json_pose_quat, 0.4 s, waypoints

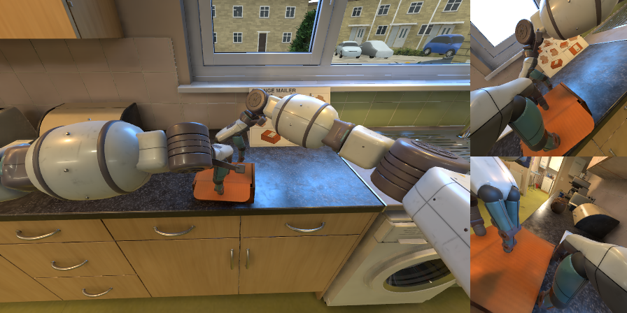R 817 27 71, -14 1 -99, 5 100 0, 46, tips 21 13 153, 21 103 154, 8 54 93. L 666 35 107, 16 -3 -99, -96 21 -16, 39, tips 22 -17 154, 22 -99 155, 8 -54 93. Base. Head 0 34. Camera 229 0 489, 83 0 -56, 0 -100 0
{"right": {"position": [0.817, 0.027, 0.071], "rotation": [0.070, -0.026, -0.997, -0.001], "gripper": 0.046, "thumb": [0.021, 0.013, 0.153], "index": [0.021, 0.103, 0.154], "middle": [0.008, 0.054, 0.093]}, "left": {"position": [0.666, 0.035, 0.107], "rotation": [0.054, -0.626, 0.776, -0.061], "gripper": 0.039, "thumb": [0.022, -0.017, 0.154], "index": [0.022, -0.099, 0.155], "middle": [0.008, -0.054, 0.093]}, "base": [0.000, 0.000, 0.000], "head": [-0.001, 0.593]}

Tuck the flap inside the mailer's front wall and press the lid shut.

{"right": {"position": [0.817, 0.027, 0.072], "rotation": [0.070, -0.022, -0.997, 0.000], "thumb": [0.021, 0.012, 0.153], "middle": [0.008, 0.055, 0.093]}, "left": {"position": [0.676, 0.035, 0.152], "rotation": [-0.018, -0.628, 0.778, 0.030], "gripper": 0.038, "thumb": [0.022, -0.017, 0.153], "index": [0.021, -0.099, 0.154], "middle": [0.008, -0.054, 0.094]}, "head": [-0.003, 0.593]}
